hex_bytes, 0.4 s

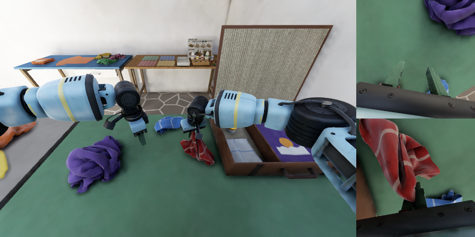R 63 475 411, -8 98 19, -94 -1 -33, 2. L -160 398 327, 0 100 -1, -51 1 86, 50. Base. Head 0 41. Camera 1377, 0 66 75, 100 0 0

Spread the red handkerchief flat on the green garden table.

9AE7645D381A9068BFF578008008008008008008A7800800800800800
